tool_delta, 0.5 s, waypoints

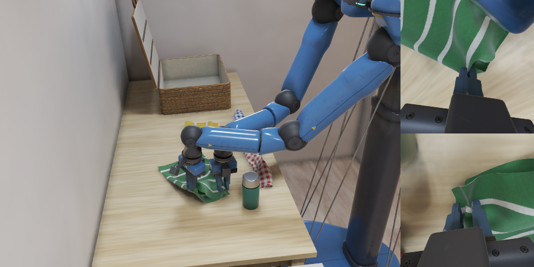R 32 911 1110, -3 100 -1, -97 -3 -23, 20. L -83 847 1048, -9 99 11, 63 14 -77, 3. Base. Camera 926, -3 52 86, 100 6 0

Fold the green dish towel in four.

R499500504500500500494 L499500501500500500503 B500500500
